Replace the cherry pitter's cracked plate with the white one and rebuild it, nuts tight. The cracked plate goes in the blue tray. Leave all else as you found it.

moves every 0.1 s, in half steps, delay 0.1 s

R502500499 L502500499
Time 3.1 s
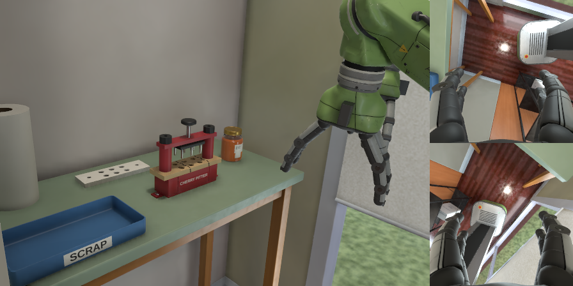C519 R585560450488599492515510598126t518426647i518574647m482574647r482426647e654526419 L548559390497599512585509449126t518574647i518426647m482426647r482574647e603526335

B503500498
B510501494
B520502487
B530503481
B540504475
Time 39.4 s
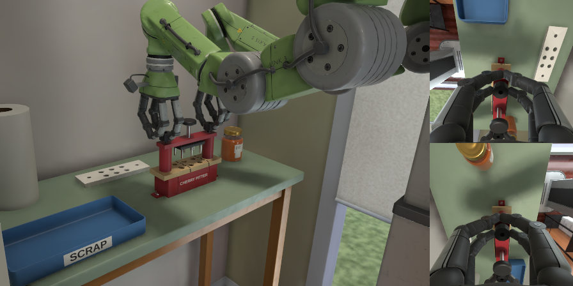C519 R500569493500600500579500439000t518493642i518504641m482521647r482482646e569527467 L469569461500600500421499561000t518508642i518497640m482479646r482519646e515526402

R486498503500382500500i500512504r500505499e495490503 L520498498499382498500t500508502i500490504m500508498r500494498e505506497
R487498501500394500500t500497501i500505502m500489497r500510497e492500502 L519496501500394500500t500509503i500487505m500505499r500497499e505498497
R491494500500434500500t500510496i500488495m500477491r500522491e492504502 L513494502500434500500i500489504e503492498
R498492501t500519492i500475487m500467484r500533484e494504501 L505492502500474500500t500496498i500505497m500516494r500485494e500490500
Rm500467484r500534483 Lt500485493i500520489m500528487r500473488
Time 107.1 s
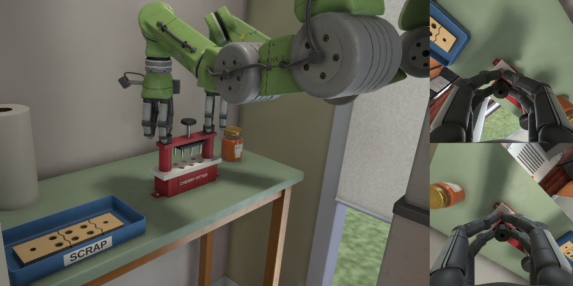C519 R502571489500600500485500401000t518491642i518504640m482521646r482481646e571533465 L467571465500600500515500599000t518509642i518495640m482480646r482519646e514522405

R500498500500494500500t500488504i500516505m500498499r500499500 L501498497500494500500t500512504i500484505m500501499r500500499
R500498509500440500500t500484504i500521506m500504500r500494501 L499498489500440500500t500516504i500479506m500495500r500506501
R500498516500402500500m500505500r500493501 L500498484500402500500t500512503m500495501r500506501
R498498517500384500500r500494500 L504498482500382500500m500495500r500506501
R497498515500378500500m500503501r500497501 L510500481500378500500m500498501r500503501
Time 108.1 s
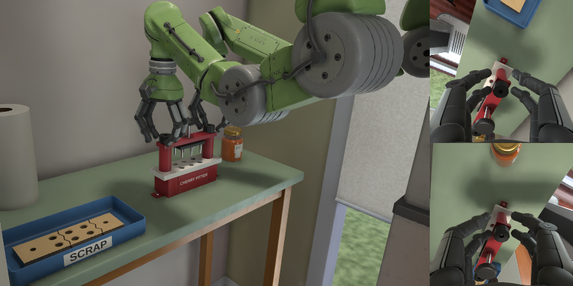C519 R498571494501600500597499475034t518475646i518525646m482526647r482474647e569525467 L470571460500600500403500525034t518525646i518475646m482475647r482526647e516530402

R487500498499406503500t500501499i500497499m500497499r500503499 L515500498499406498500t500497499i500504499m500505499r500495499
Rt500506498i500490497m500490497r500510497 L509500500500452500500t500493497i500511496m500512496r500488496
R504500500500506500500t500509496i500485494m500483493r500516493 L500500500500506500500t500490495i500517493m500520492r500482492
R512498500500560500500t500514495i500480492m500477491r500522491 L493498499500560500500t500488495i500518493m500523491r500479491
R516498500500598500500i500486494r500522491 L487498501500598500500t500492497m500522491
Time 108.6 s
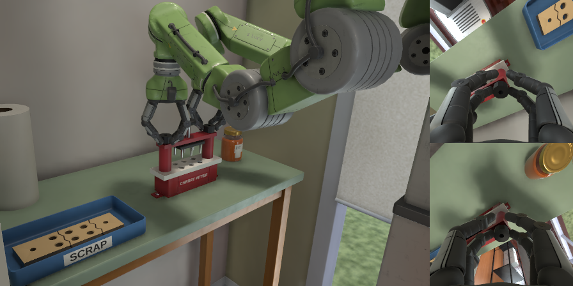C519 R496571494500600500599500517008t518486644i518510643m482520646r482480646e567522467 L472571460500600500401500483005t518512643i518491642m482479646r482519646e517532401

R519498496500616500500t500505498i500493497 L483498503500616500500t500497499i500505498
R518498492502622499500t500501500i500499500m500480493r500519493 L485498506501622502500t500503502i500496502m500515495r500487496
R516498488500624500500t500494502i500508503m500491497r500509497 L485498511501622502500t500510504i500487505m500504499r500497499
R513498486500624500500t500490504i500514506m500497500r500502500 L489498513500624500500t500509503m500505499
R509498483500624500500t500492503i500511504m500495499r500504499 L493498516500624500500t500501500i500499500m500514495r500488496
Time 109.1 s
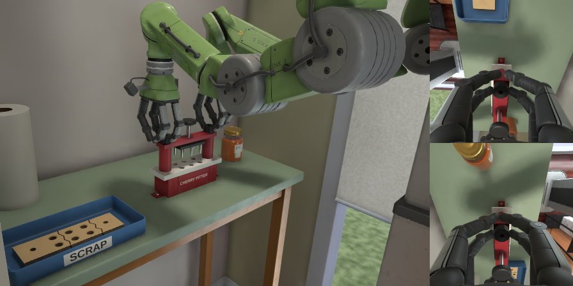C519 R501571492500600500563500423002t518488643i518506641m482521646r482480646e570528466 L468571462500600500436500577009t518515644i518490643m482479646r482520646e515526403

R506498483500622500500t500502499i500498499m500486495r500513495 L495498516503622501500t500490496i500513495m500523491r500479492
R502500483500616500500t500511496i500485493m500477491r500522491 L500498516503614501500i500514494
R498500485500592500500t500510496i500486494m500478491r500520492 L501498513500592500500t500494497i500509496m500521492r500481492e496494509
R500498491500546500500t500500501i500499500m500487496r500511496 L501498506500548500500t500504501i500495501m500512495r500489496
Rt500488504i500516506m500499500r500499500e504468500 L500498500500512500500t500512504i500484505m500501499r500501500
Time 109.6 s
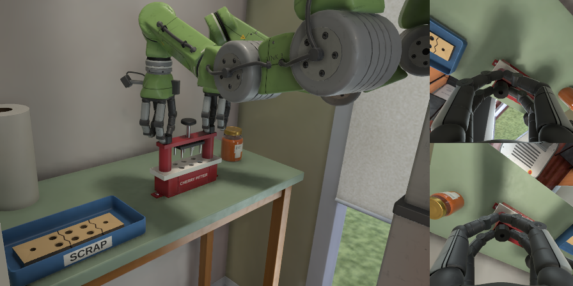C519 R502571488500600500474500404000t518491642i518504640m482521646r482481646e571534465 L467571466500600500526500596000t518509642i518496640m482480646r482519646e513522405

R500498500t500485504i500521506m500504501r500494501 Lt500516505i500479507m500495501r500506501
R500498500500498500500t500488503m500505501r500493501 Li500483505m500495501r500506501
Ri500510502r500494501 Lm500495501r500506501
Rm500502500r500497500 L502500499500498500500m500498500r500502500
Rt500499500
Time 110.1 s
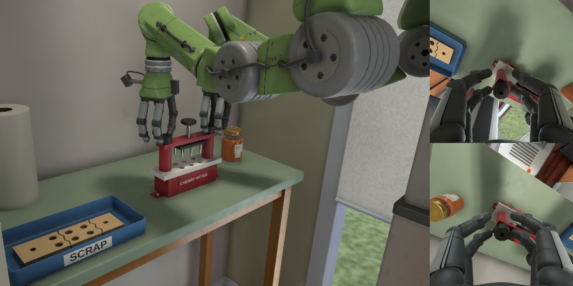C519 R501571489500600500473500404033t518475647i518524646m482526647r482474647e570534465 L467571466500600500527500596034t518525647i518475646m482474647r482526647e513522406

Rr500501500
R504500503500482500500 L503498496500482500500
R503500510500442500500 L503498489501442502500
R503500514500404500500 L503498485501404502500
R499498514500384500500 L505498481500384500500
